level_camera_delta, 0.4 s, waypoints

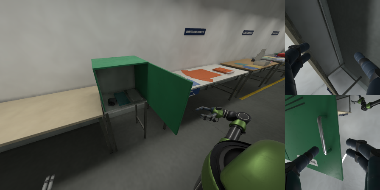R 422 481 520, -100 7 4, -4 -4 -100, 54, tips 0 -36 146, 12 35 146, -12 35 147. L -586 803 198, -55 49 68, -10 77 -64, 91, tips 0 54 146, 12 -54 147, -12 -53 147. Base. Head -24 32. Camera 1500, 0 53 85, 100 0 0

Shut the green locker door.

R464496527502488502490t500507499i500495500m500495500 L500500500t500500500i500501500m500500500 B500500500
